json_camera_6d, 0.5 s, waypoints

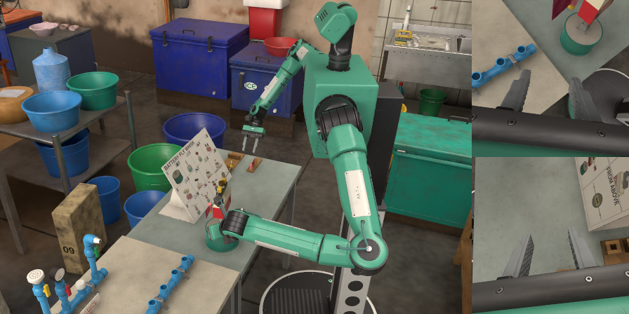R 68 -37 2248, -24 96 -15, -93 -18 33, 46. L -55 254 1477, -28 27 92, 93 -18 33, 50. Base. Camera 1277, 0 -86 -51
{"right": {"position": [0.068, -0.037, 2.248], "rotation": [-0.284, -0.222, -0.933, -0.928, -0.181, 0.325], "gripper": 0.046}, "left": {"position": [-0.055, 0.254, 1.477], "rotation": [-0.259, -0.945, 0.200, 0.926, -0.183, 0.331], "gripper": 0.050}, "base": [0.000, 0.000, 0.000]}

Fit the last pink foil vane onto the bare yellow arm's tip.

{"right": {"position": [0.085, -0.002, 2.349], "rotation": [-0.295, -0.217, -0.930, -0.921, -0.196, 0.338], "gripper": 0.046}, "left": {"position": [-0.055, 0.254, 1.477], "rotation": [-0.259, -0.945, 0.199, 0.926, -0.184, 0.331], "gripper": 0.050}, "base": [0.000, 0.000, 0.000]}
